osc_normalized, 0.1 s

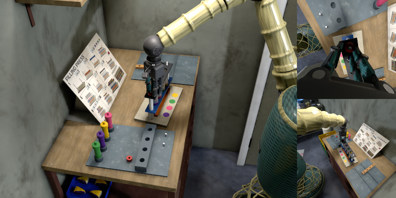R 692 -107 195, 1 0 -100, 83 -56 1, 30. Camera 405 997 1140, 21 -72 -66, -97 -25 -3

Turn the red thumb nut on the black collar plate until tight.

[0.033, 0.015, 0.002, 0.008, 0.004, 0.015, 0.46]
